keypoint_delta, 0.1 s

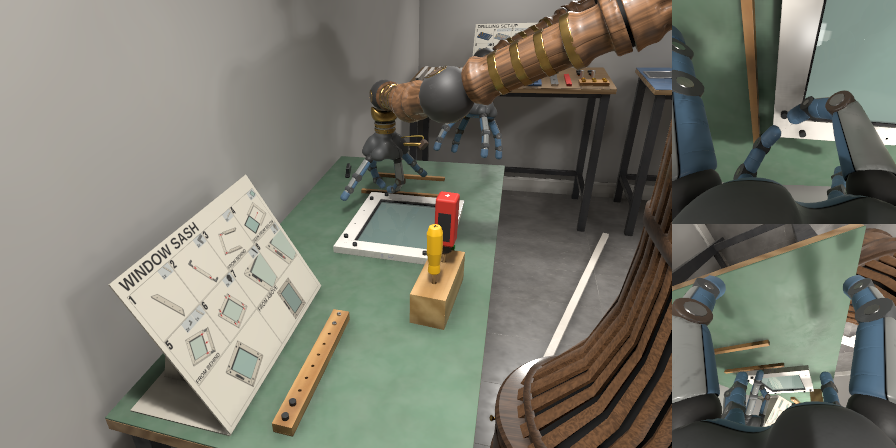R 401 574 1581, -19 94 -29, 21 -25 -95, 195, tips 0 -109 179, 110 0 179, 0 110 179, -110 0 179. L 113 614 1390, 0 100 0, 51 0 -86, 20, tips 0 20 163, 143 0 160, 0 -20 163, -146 0 158. Base. Camera 653, -3 46 89, 100 6 0

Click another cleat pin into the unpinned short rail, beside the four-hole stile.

R500500500i500500500m500500500r500500500 L500505500502500496498500504t500500500i503500497m500500500r500500500 B500500500
